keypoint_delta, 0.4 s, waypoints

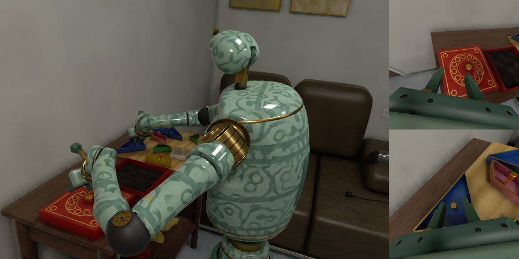R -260 711 1578, -32 71 63, 88 -2 47, 40. L -332 590 927, -49 72 50, 72 1 70, 50. Base. Camera 1529, 2 37 93, 100 -6 0

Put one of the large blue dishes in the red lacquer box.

R500494500535500518465502480 L500500500
